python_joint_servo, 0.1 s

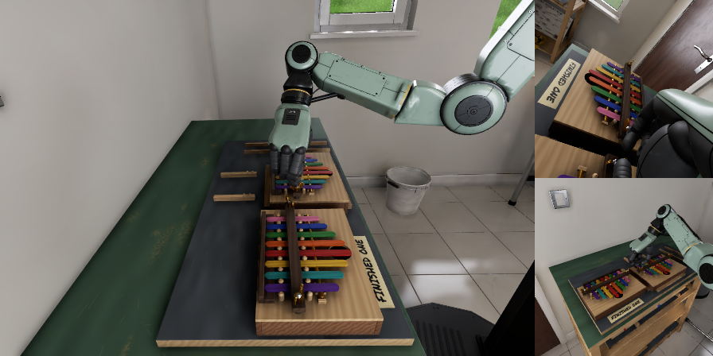R joints 5 17 91 39 -107 -83, 548 84 104, 0 0 -100, -1 100 0, 5, tips 22 39 129, 24 73 131, 8 52 89, -13 49 79. Torso joints 751. Camera 431 629 434, 28 -82 -50, -95 -30 -3
arm.servo_j([0.080, 0.290, 1.585, 0.679, -1.862, -1.454])
arm.gripper.move(0.005)
arm.move_thumb(0.022, 0.039, 0.129)
arm.move_index(0.024, 0.073, 0.131)
arm.move_middle(0.008, 0.052, 0.089)
arm.move_ring(-0.013, 0.049, 0.079)
torso.move(0.751)

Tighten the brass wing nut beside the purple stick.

arm.servo_j([0.080, 0.288, 1.580, 0.677, -1.855, -1.457])
arm.move_thumb(0.023, 0.040, 0.129)
arm.move_ring(-0.013, 0.049, 0.080)
